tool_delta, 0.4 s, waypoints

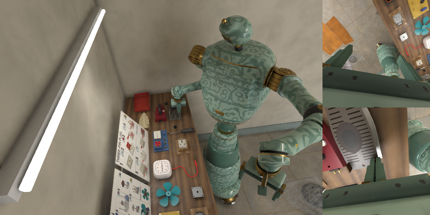R 24 1109 1133, 1 100 1, 100 -1 4, 2. L 270 723 323, 0 100 0, -75 0 67, 110. Base. Camera 2037, -7 68 73, 99 11 0

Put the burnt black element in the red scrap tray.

R508485468500500500498 L500500500
